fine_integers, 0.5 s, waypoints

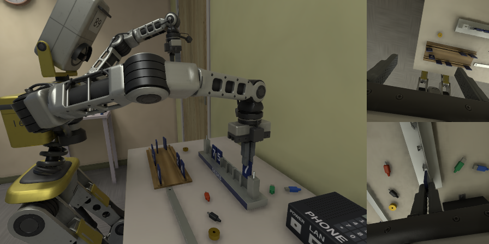R 584 -300 124, 0 0 -100, 100 3 0, 5. L 481 180 411, 0 0 -100, 0 -100 0, 110. Base. Camera 278 -754 392, 23 94 -26, 97 -25 -4
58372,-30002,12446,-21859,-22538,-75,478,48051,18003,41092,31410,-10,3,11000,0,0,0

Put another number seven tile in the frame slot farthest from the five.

58357,-30000,8281,-21869,-22549,-76,0,48037,18029,41088,31408,-1,5,11000,3,-2,0
